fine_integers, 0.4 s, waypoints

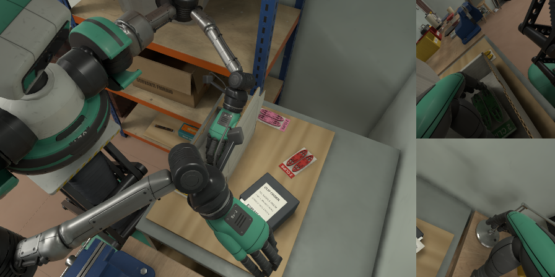R 598 4 291, 0 0 -100, 100 0 0, 96, tips 15 -12 123, 21 106 124, 4 106 125, -13 107 122, -28 104 102. L 346 276 40, -1 -5 -100, -10 99 -5, 96, tips 15 13 122, 20 -97 127, 4 -109 124, -13 -107 122, -27 -96 106. Base. Camera 652 -163 888, -34 43 -83, 81 58 -3
59834,357,29147,-22197,-22223,36,9600,1493,-1203,12306,2112,10564,12424,394,10633,12532,-1255,10668,12163,-2816,10436,10223,34645,27581,3970,1583,-31284,798,9600,1535,1319,12181,2047,-9668,12689,356,-10862,12431,-1256,-10686,12181,-2698,-9647,10628,0,0,0

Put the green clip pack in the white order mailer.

59899,352,29138,-22195,-22220,39,9600,1492,-1200,12307,2113,10562,12425,393,10631,12533,-1256,10666,12164,-2816,10434,10224,34528,27561,3540,1526,-31256,463,9600,1558,1572,12050,2037,-10141,12586,359,-11314,12202,-1248,-11093,11969,-2701,-9993,10502,-16,-15,-1
